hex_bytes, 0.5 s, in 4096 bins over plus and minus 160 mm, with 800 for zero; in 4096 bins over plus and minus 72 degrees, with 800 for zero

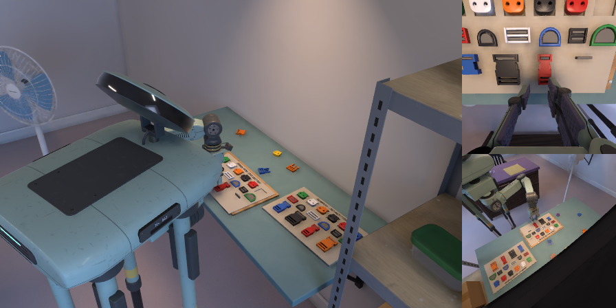R -65 981 1294, 1 100 0, 53 0 -85, 33. Base. Camera 1042, 0 55 83, 100 0 0

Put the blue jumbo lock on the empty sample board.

7FF7FB7FF800800800B94943A22800
